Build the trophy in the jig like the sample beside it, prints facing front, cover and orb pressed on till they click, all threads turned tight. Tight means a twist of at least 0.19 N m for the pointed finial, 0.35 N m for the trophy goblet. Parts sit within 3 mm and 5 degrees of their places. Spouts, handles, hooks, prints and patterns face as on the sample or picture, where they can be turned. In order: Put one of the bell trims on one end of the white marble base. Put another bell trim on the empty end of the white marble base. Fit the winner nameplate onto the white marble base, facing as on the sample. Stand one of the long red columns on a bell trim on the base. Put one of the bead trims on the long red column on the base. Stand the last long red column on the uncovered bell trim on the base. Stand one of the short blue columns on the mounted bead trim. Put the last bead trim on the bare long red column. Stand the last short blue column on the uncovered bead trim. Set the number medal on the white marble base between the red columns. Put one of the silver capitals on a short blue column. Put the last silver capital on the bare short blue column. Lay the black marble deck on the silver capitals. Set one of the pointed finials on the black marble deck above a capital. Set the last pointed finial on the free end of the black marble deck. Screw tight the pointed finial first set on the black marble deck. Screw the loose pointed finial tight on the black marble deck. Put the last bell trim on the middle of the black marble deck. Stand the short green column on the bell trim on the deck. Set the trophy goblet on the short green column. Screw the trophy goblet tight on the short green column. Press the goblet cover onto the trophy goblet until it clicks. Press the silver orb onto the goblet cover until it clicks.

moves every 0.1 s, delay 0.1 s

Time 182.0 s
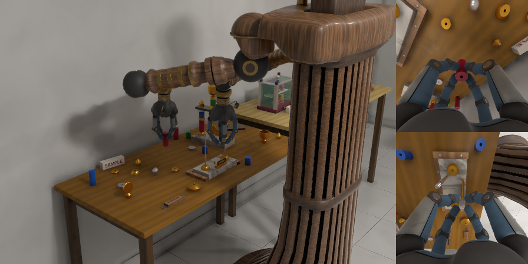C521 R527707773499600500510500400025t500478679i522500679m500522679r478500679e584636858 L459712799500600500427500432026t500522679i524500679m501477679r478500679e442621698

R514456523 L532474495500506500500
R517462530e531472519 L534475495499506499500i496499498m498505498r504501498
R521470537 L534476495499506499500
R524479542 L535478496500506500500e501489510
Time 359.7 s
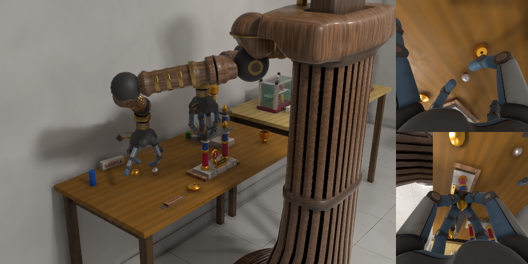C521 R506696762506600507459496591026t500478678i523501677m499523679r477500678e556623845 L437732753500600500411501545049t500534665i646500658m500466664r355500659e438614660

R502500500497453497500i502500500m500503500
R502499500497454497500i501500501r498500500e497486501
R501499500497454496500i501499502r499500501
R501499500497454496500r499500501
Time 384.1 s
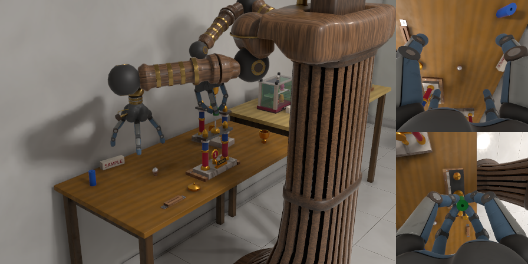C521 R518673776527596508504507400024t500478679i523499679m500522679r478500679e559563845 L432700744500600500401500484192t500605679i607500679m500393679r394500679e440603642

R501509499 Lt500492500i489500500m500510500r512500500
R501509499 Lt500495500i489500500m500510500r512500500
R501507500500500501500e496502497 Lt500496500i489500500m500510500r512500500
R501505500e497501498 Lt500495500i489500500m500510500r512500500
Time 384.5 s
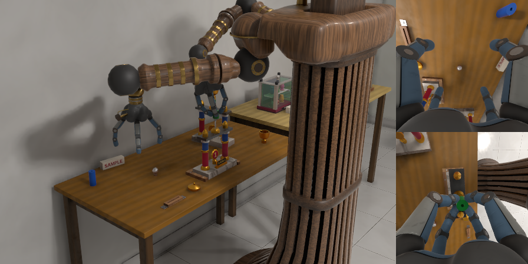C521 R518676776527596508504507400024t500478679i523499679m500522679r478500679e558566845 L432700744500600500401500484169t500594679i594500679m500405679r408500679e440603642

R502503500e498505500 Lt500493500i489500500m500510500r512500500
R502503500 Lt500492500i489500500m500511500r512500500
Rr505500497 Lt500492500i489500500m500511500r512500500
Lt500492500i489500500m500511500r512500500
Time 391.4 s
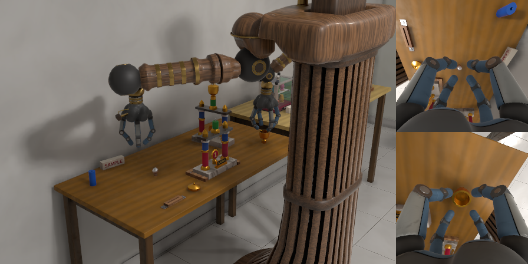C521 R587725861500600500533499406068t500456679i544500679m500544679r456500678e667587867 L432700744500600500401500484040t500530679i529500678m500470678r470500679e440603642

R500506499
R500510499
R500513499e504521500
R500513498e509527498
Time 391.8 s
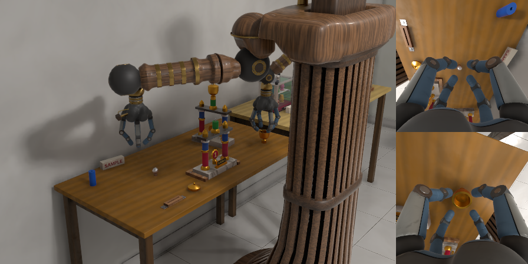C521 R587728861500600500533499406068t500456679i544500679m500544679r456500678e666589867 L432700744500600500401500484040t500530679i529500678m500470678r470500679e440603642

R501512499501500501500e505520499
R501509500e499511500
R500506499e497507501
Re497504501
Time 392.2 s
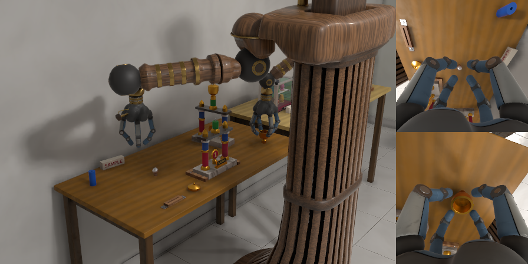C521 R587733861500600500533500406068t500456679i544500679m500544679r456500678e669598866 L432700744500600500401500484040t500530679i529500678m500470678r470500679e440603642

hold
hold
hold
hold
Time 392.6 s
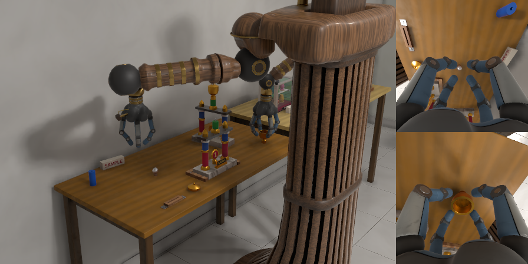C521 R587734861500600500533500406068t500456679i544500679m500544679r456500678e669598867 L432700744500600500401500484040t500530679i529500678m500470678r470500679e440603642

hold
R500499498
hold
R500499499
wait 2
Rt500502500i498500500m500498500r501500500
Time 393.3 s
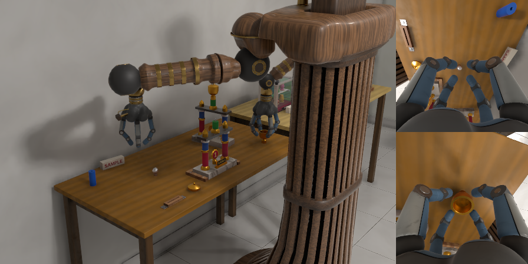C521 R587734860500600500533500406068t500456679i544500679m500544679r456500678e669598867 L432700744500600500401500484040t500530679i529500678m500470678r470500679e440603642

Rt500505500i495500500m500495500r504500500
hold
Rt500505500i495500500m500495500r504500500
Rt500505500i495500500m500495500r504500500
Rt500505500i495500500m500495500r504500500
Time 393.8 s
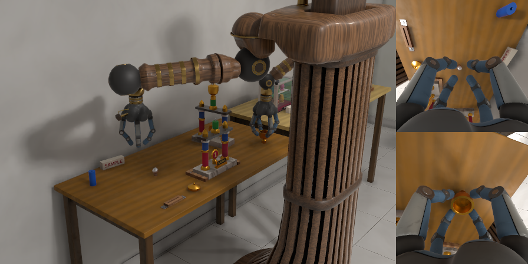C521 R587734860500600500533500406057t500462679i539500679m500538679r460500678e669598867 L432700744500600500401500484040t500530679i529500678m500470678r470500679e440603642

Rt500502500i495500500m500499500r504500500
Rt500499500i500500499r504500501
Rt500503499i497500499m501496499r501500500
Rt500505498i494500497m501493497r503500498
Ri493500498m500493498
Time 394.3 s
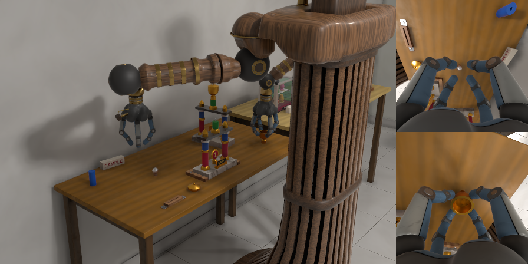C521 R587734860500600500533500406055t500463679i538500679m500538679r463500679e669598867 L432700744500600500401500484040t500530679i529500678m500470678r470500679e440603642

Rr503500498
hold
Ri495500498m501494498
hold
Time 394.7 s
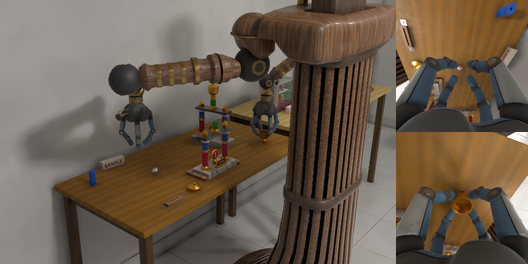C521 R587734860500600500533500406053t500464679i537500679m499537679r463500678e669598867 L432700744500600500401500484040t500530679i529500678m500470678r470500679e440603642

hold
R500493499500499500500
R499484498500498500500
R497472495500495500500
R493462490500491500500
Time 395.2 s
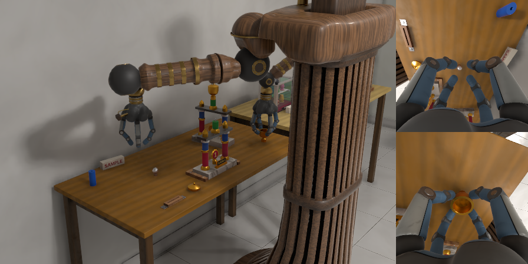C521 R586732860500600500534500406053t500464679i537500679m499537679r463500678e669596866 L432700744500600500401500484040t500530679i529500678m500470678r470500679e440603642

R487457483500489500500
R481457477500487500500
R478460473500486499500
R476463470499485499500
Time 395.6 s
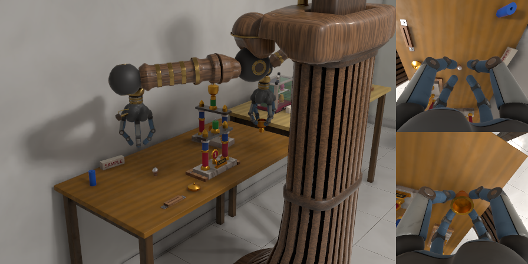C521 R581713854499600501549501413053t500464679i537500679m499537679r463500678e666582867 L432700744500600500401500484040t500530679i529500678m500470678r470500679e440603642

R474466468499485500500e469478505
R473469466500485500500e467480506
R472470465500484500500e464484506
R472471465499484500500e461486504
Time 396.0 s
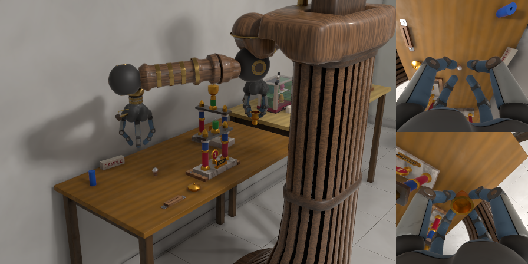C521 R570698840500600501568501427053t500464679i537500679m499537679r463500678e653572868 L432700744500600500401500484040t500530679i529500678m500470678r470500679e440603643

R471473464499484500500e460487504
R471474464499483500500e458489502
R471475464499483500500e457490501
R470476463500484500500e456494501
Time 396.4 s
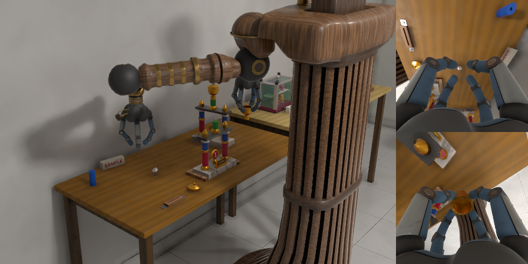C521 R557686824500600501584500446053t500464679i537500679m499537679r463500678e636565870 L432700744500600500401500484040t500530679i529500678m500470678r470500679e440603643

R470476463500484500500e460512504
R470477463499484500500e460516503
R470479463499484500500e453504497
R470479462500485501500e450496492
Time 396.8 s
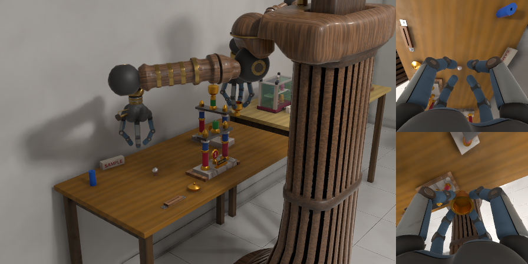C521 R544675808501600501595500469053t500464679i537500679m499537679r463500678e617566870 L432700744500600500401500484040t500530679i529500678m500470678r470500679e440603642

R470480461500485501500e450496489
R470481462499486500500e452496487
R470484464499488500500e453499485
R473487467500489500500e457501485
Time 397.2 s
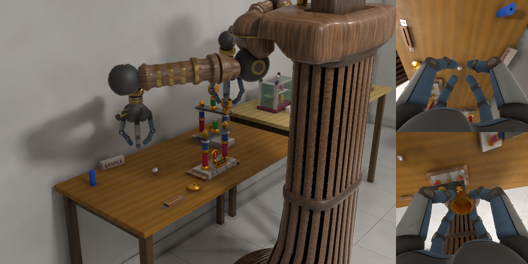C521 R530667790501600501600500491053t500464679i537500679m499537679r463500678e595563864 L432700744500600500401500484040t500530679i529500678m500470678r470500679e440603642

R478492472500491501500e465502487
R484497478499493501500e473504489
R491502486499495501500
R496505494
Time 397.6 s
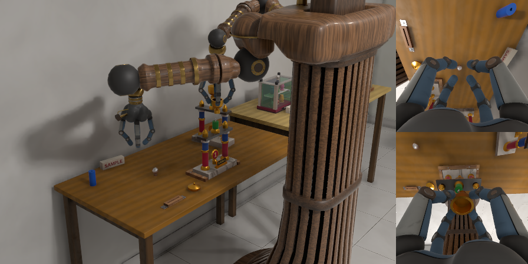C521 R519663778500600501600499506053t500464679i537500679m499537679r463500678e578563858 L432700744500600500401500484040t500530679i529500678m500470678r470500679e440603642

R499503498500499500500
hold
hold
hold
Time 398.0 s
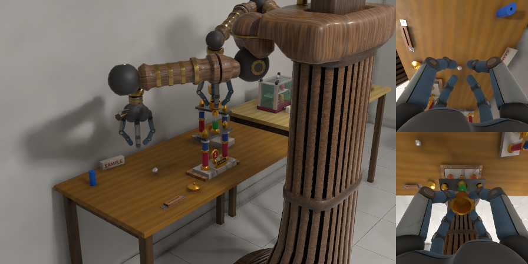C521 R518664776501600501600499508053t500464679i537500679m499537679r463500678e575565857 L432700744500600500401500484040t500530679i529500678m500470678r470500679e440603642

hold
R502500501
R503500502
hold
hold
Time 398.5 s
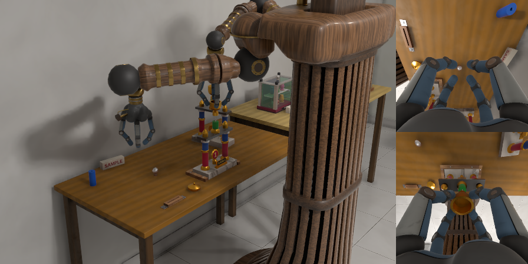C521 R518665776501600501600499508053t500464679i537500679m499537679r463500678e576565857 L432700744500600500401500484040t500530679i529500678m500470678r470500679e440603642

hold
R501502500
R501505500
R502507500499500501500i495499499m502494498
R502508500
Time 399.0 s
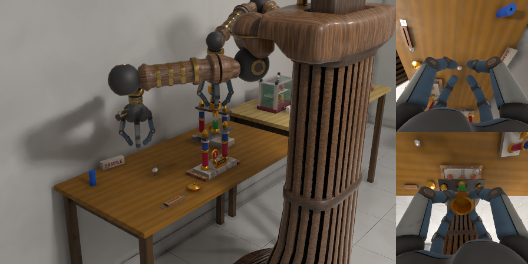C521 R518666776501600501600499508053t500464679i537500679m499537679r463500678e576566857 L432700744500600500401500484040t500530679i529500678m500470678r470500679e440603642

R502507500
R501506500
R501504500
R502503499
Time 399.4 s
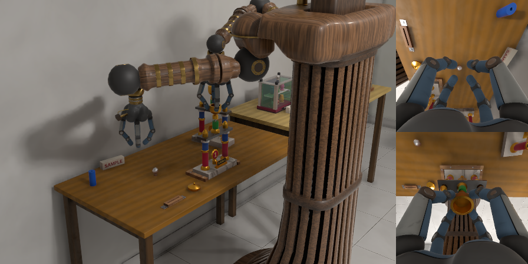C521 R518669776500600500600500508053t500464679i537499680m500537679r463500678e575568858 L432700744500600500401500484040t500530679i529500678m500470678r470500679e440603642

hold
R501500500
hold
hold
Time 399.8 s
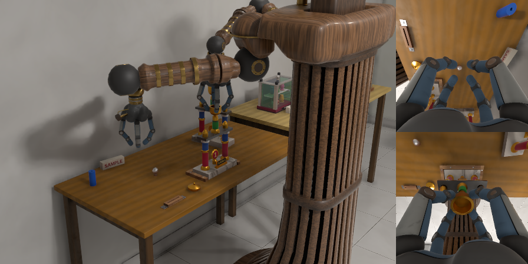C521 R518670776500600500600500508053t500464679i537499680m500537679r463500678e575569858 L432700744500600500401500484040t500530679i529500678m500470678r470500679e440603642

R502500500
R502501500i494500498m500494498
hold
R501501500
hold
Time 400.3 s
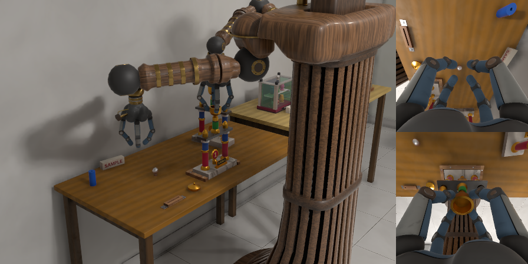C521 R518671776500600500600500508053t500464679i537500679m500537679r463500678e575569858 L432700744500600500401500484040t500530679i529500678m500470678r470500679e440603642

hold
hold
R502499500500517500500t500505498i493500497m500492497r505500499e499496498
R501499500500535500500t500507498i490500496m500489496r507500498
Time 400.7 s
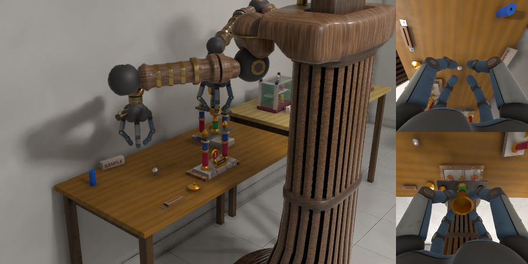C521 R518671776500600500600500508053t500464679i537500679m500537679r463500678e575570858 L432700744500600500401500484040t500530679i529500678m500470678r470500679e440603642

R501499500500543500500e499495498
R502499500500546500500r507499497
R502499500500547500500e499494497
R502498500500547500500
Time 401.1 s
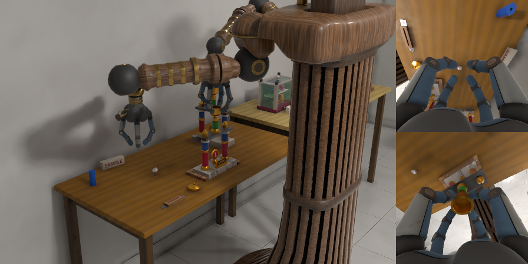C521 R518671776500600500586500450052t500465679i536500679m500537679r464500678e574567857 L432700744500600500401500484040t500530679i529500678m500470678r470500679e440603642

R501498499500547500500e499494498
R501499500500547500500
R501499500500547500500e499495498
R501498499500547500500e499493497
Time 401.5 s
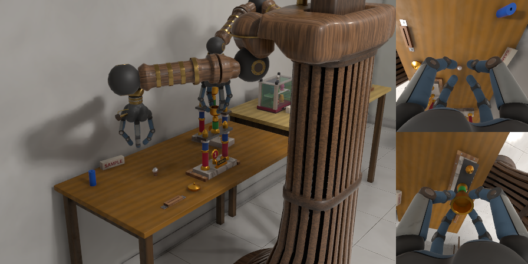C521 R518671776500600500532500405052t500464679i536500679m500536679r464500678e574564856 L432700744500600500401500484040t500530679i529500678m500470678r470500679e440603642

R501498499500547500500e500492498
R501499500500547500500
R501499500500547500500e500495499
R501498500499547501500e501492497
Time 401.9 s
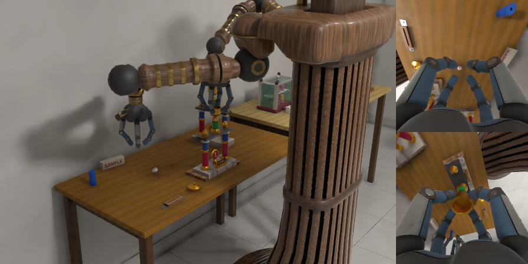C521 R518671776500600500469500405052t500464679i536499679m500536679r464500678e574561854 L432700744500600500401500484040t500530679i529500678m500470678r470500679e440603642

R501498500500547501500
R501499500500547500500e499494497
R501498500499547500500e500492496
R501498500500547501500
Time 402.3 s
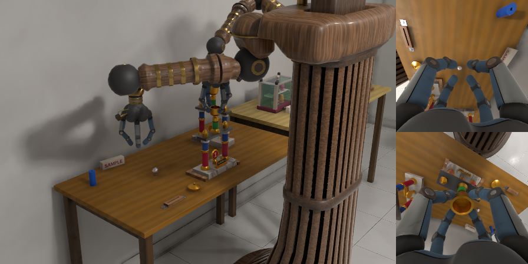C521 R518671776500600500410500457052t500464680i536499679m499536679r464500678e573557852 L432700744500600500401500484040t500530679i529500678m500470678r470500679e440603642

R501499499500547501500e499492496
R501498500500547500500
R501498500500547500500e499491495
R501498500500547501500
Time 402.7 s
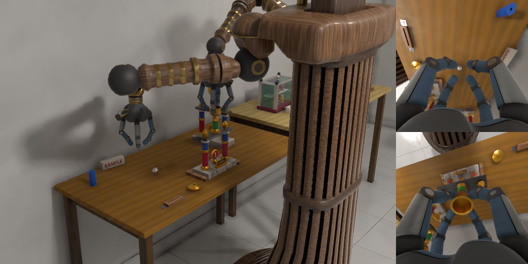C521 R518671776500600500404500527052t500464680i536499679m499536679r464499678e573553850 L432700744500600500401500484040t500530679i529500678m500470678r470500679e440603642

R501498500500545501500t500505498i494501498m501494498r504500499
R501499500500541500500t500501500i499500500m500499500r501500500e502518511
R501498500500526500500t500499500i501500500m500501500r499500500e504533519
R501499500500495501500t500498500i502500500m500501500r499500500
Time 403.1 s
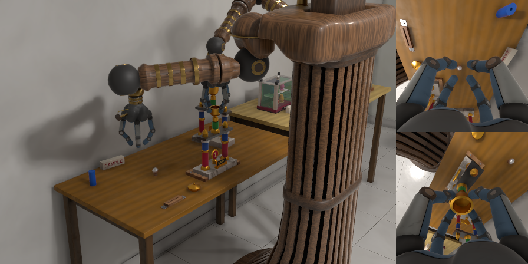C521 R518671776500600500437500577053t500464680i536500679m499536679r463499679e573553850 L432700744500600500401500484040t500530679i529500678m500470678r470500679e440603642

R502499500500470501500t500498499i502500499m501502499r498500499
R502499500500458500500t500498500i503500500m501503500r498500500e501510504
R502500500500454500500t500495500i505500500m501505500r495500500
R502500500500454500500t500497500i504500500r497500500e500509503
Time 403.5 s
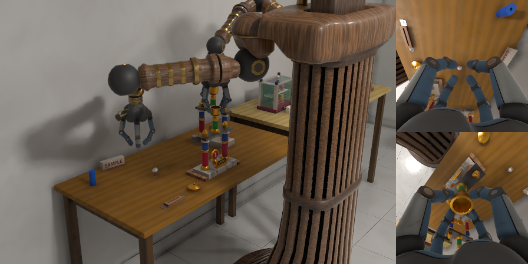C521 R518671776500600500420500560058t500461679i538500679m499539679r461499678e574561854 L432700744500600500401500484040t500530679i529500678m500470678r470500679e440603642

R502500500500454500500m500502500r499501500
R501499500500453500500e499507502
R501499500500454500500
R502499500500454500500e500508503
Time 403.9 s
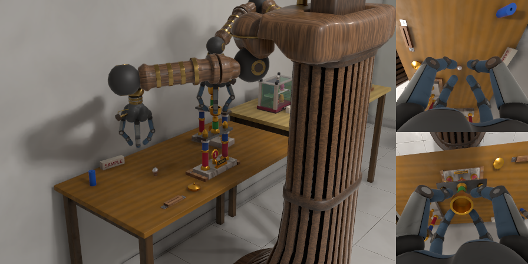C521 R518671776500600500400500492064t500458679i542500679m500542679r458500678e574564856 L432700744500600500401500484040t500530679i529500678m500470678r470500679e440603642

R502500500500454501500
R501500500500454501500e500507502
R502500500501454500500
R502499500501454500500e499506501
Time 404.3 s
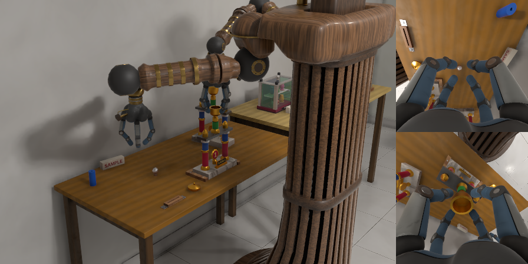C521 R518671776500600499423499436064t500458679i542500679m500542679r459500678e575567857 L432700744500600500401500484040t500530679i529500678m500470678r470500679e440603642

R501499499500454500500
R501499500500454500500e500507502
R502500500500454500500
R502500500500454500500e500505502
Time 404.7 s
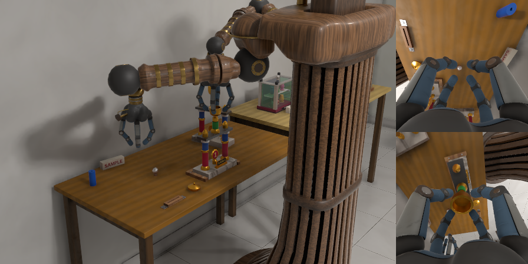C521 R518671776500600500492500400064t500458679i542500679m499542679r459500678e575570858 L432700744500600500401500484040t500530679i529500678m500470678r470500679e440603642

R501499500500454501500
R501499500500454501500e501505502
R502500500500454500500
R502499500500454500500e500505501
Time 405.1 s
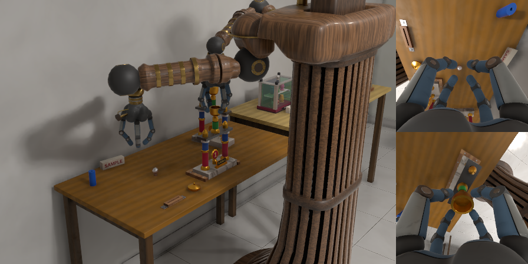C521 R518671776500600500559500419064t500458679i542500679m499542679r459500678e575572859 L432700744500600500401500484040t500530679i529500678m500470678r470500679e440603642

R502499500500454500500
R502499500500454501500e500504500
R501500500500454501500
R502500501500454500500e500506501
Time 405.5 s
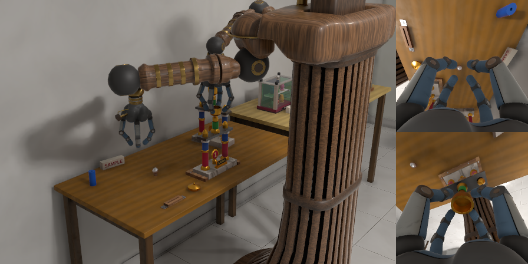C521 R518671776500600500597500477064t500458679i542500679m499542679r459500678e575574859 L432700744500600500401500484040t500530679i529500678m500470678r470500679e440603642

R502500501500454500500t500505499i497500500m501495499r502500500
R501499500500457501500t500506499i495500500m501494499r504500500e500505501
R501499499500465501500t500506500
R502499500500480500500t500505500i495500500m500495500r504500500
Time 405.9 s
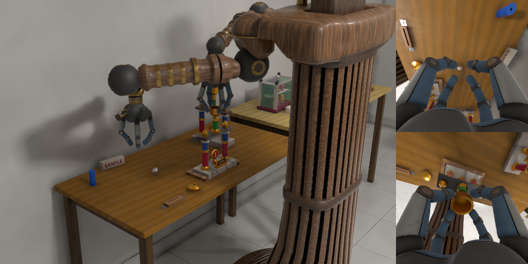C521 R518671776500600500589500545058t500462679i540500679m500539679r460500678e575576860 L432700744500600500401500484040t500530679i529500678m500470678r470500679e440603642

Rt500505500i495500500m500501500r504500500
Rt500500499i495500500m500501500r504500501
R501500500t500502499i498500499m501497499r501500500
R501500500500504500500t500505498i494500497m501492498r505499498
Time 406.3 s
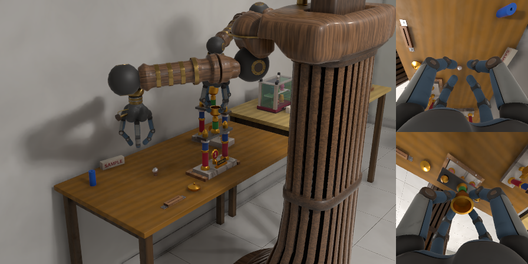C521 R518671776500600500580500560054t500464680i536500680m499538679r463500679e575576860 L432700744500600500401500484040t500530679i529500678m500470678r470500679e440603642

R502500500500519500500t500508497i491500496m500489496r509499496e499496498
R502500500500534500500
R501499500500543500500m500491497
R501499500500546500500e499498499
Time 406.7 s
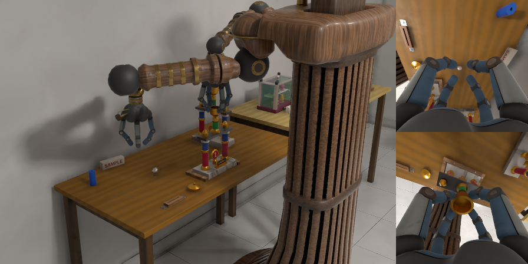C521 R518671776500600500593500536052t500465679i536500679m500536679r464500679e575575859 L432700744500600500401500484040t500530679i529500678m500470678r470500679e440603642

R502499500500547500500
R502499500500547500500e499495498
R502499500500547500500
R502499499500547500500
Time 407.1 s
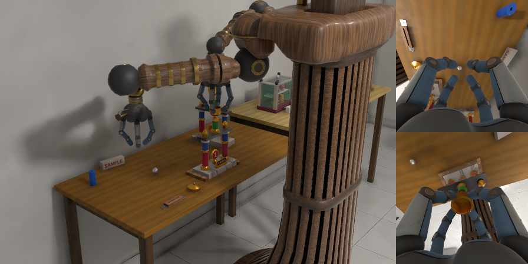C521 R518671776500600499597500475052t500465679i536500679m500536679r464500679e575573859 L432700744500600500401500484040t500530679i529500678m500470678r470500679e440603642

R502499500500547500500e499496498
R501499500500547500500
R501499499500547500500e498494497
R501499499500547500500
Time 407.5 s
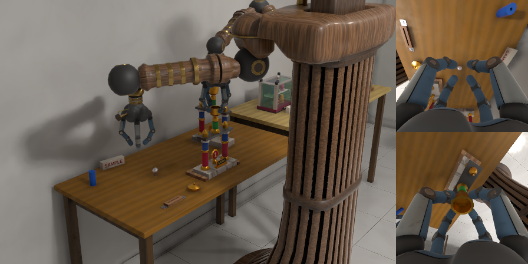C521 R518671776500600500556500417052t500465679i536500679m500536679r464500679e575572859 L432700744500600500401500484040t500530679i529500678m500470678r470500679e440603642

R501499499500547500500
R501499500500547500500e499495498
R501499500500547500500
R501499499500547500500t500507498m499491497r508499497e499497499
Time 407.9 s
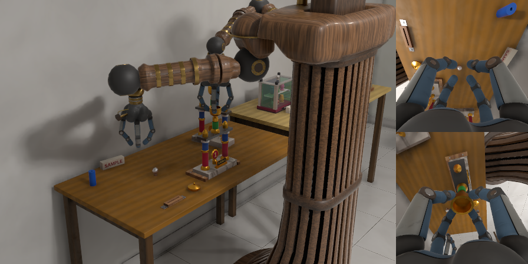C521 R518671776500600500478500402052t500465679i536499679m500536679r464500679e575569858 L432700744500600500401500484040t500530679i529500678m500470678r470500679e440603642

R501499499500547500500e499497499
R501499500500547500500e499494498
R501499500500547500500
R501499500500547501500e500495498
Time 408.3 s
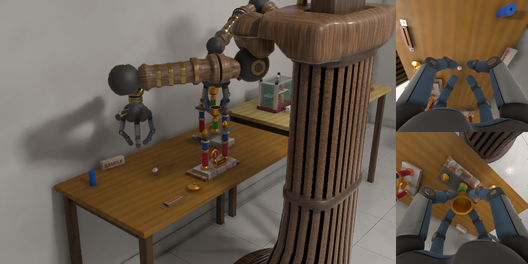C521 R518671776500600500419500441052t500464679i536499679m500536679r464500679e574566857 L432700744500600500401500484040t500530679i529500678m500470678r470500679e440603642

R501499500500547501500
R501499500499547500500e500495498
R501499500499547500500
R501499500500547501500e499494497
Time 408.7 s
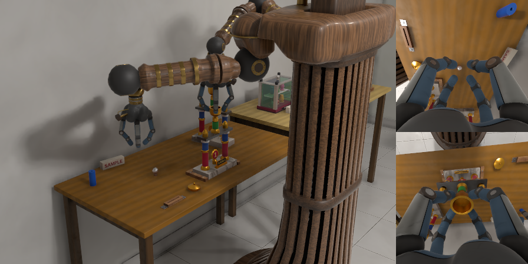C521 R518671776500600500400500510052t500464679i536499679m499536679r464500679e574563855 L432700744500600500401500484040t500530679i529500678m500470678r470500679e440603642

R501499500500547501500
R501499500500547500500e500494498
R501499500500547500500i492499497m500492497r508499496e499492496
R501499500500547500500
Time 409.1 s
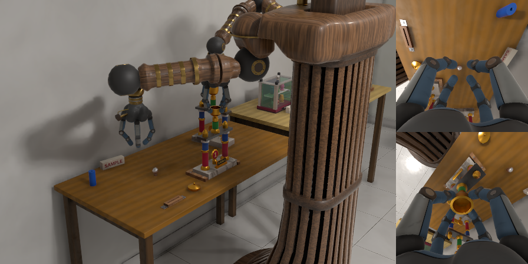C521 R518671776500600500432500573052t500465679i536499679m499536679r464500679e574560854 L432700744500600500401500484040t500530679i529500678m500470678r470500679e440603642

R501499500500546501500t500506497i493499497m500493497r508499497e500494498
R502499500500539501500t500503499i497500499m500497499r503500499e501509504
R502499500500530500500t500499500i501500500m500501500r500500501e502516508
R501499500500506500500i501500500m500501500r499500500
